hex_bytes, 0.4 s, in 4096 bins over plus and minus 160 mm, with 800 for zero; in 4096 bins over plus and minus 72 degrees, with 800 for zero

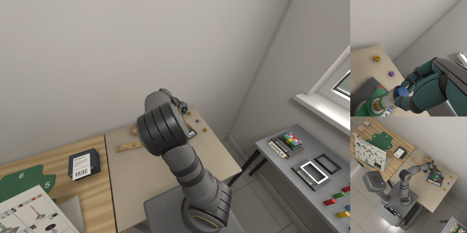R 27 565 532, 1 100 4, 79 -3 62, 17, tips 13 24 105, 18 53 106, 4 53 105. Base. Camera 749, 0 74 67, 100 0 0

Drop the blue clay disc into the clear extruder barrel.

800800800800800800B747F67B680780283E80080083D7FE800800800
